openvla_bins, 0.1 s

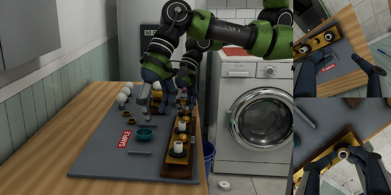R 138 38 1063, 2 94 33, 69 -25 68, 24, tips 0 -20 145, 12 21 146, -12 21 146. L 26 37 742, 2 94 33, -67 25 -70, 46, tips 0 32 145, 12 -31 146, -12 -31 146. Base. Camera 470, -1 -94 -33

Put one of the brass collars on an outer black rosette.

128 128 128 128 128 128 19 128 128 128 128 128 128 128 128 128 128 128 128 128 128 128 94 128 128 128 128 128 128 128 128 128 128 128 128
